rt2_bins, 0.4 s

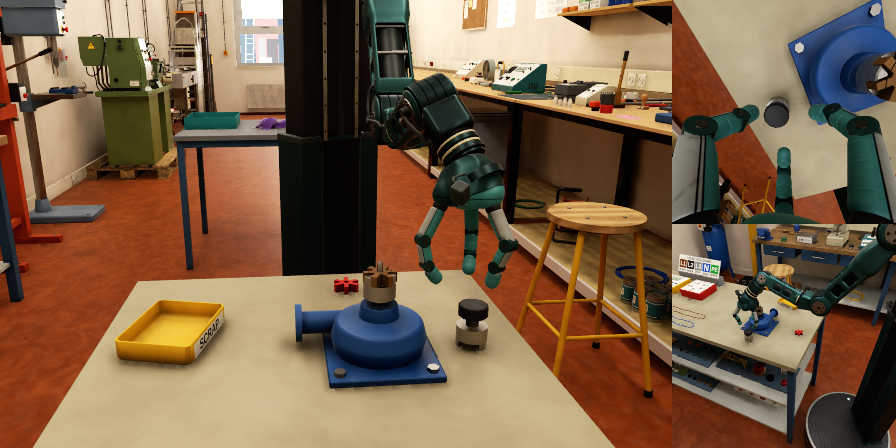R 558 -229 112, 9 -7 -99, -99 -11 -8, 67, tips 0 -42 152, 36 21 153, -36 21 153. Base. Camera 1070 -798 403, -79 54 -29, 57 82 0

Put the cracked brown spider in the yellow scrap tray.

0 108 103 151 118 94 81 140 128 128 128 128 128 128 128 128 128 128 128 128
